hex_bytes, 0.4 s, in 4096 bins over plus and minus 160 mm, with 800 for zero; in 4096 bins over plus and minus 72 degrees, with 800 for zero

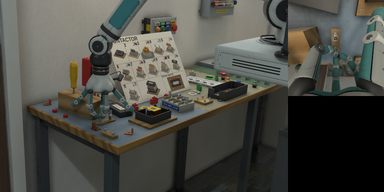R -137 503 1356, 0 100 0, -12 0 -99, 23, tips 0 -20 147, 110 -35 132, 11 16 146, -12 16 147, -111 -36 131. Base. Camera 548, 1 30 95, 100 -4 0

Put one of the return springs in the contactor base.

7FD80080B800800800E8180085380C8008008007E57D580B82C7C4807810804814800800800
